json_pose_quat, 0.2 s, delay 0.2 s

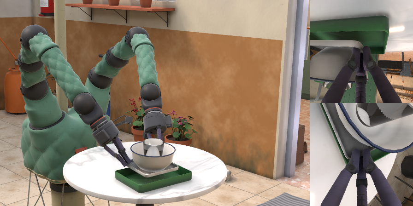R 704 -241 64, 57 29 -77, 80 5 60, 8. L 724 -103 64, 54 -33 -77, 0 92 -39, 6. Camera 1926 -1319 645, -69 69 -22, 70 71 1
{"right": {"position": [0.704, -0.241, 0.064], "rotation": [0.128, 0.613, 0.714, 0.311], "gripper": 0.008}, "left": {"position": [0.724, -0.103, 0.064], "rotation": [0.275, -0.056, 0.940, -0.192], "gripper": 0.006}}

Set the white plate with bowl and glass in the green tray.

{"right": {"position": [0.718, -0.235, 0.066], "rotation": [0.129, 0.612, 0.713, 0.317], "gripper": 0.000}, "left": {"position": [0.738, -0.104, 0.067], "rotation": [0.279, -0.047, 0.938, -0.201], "gripper": 0.000}}
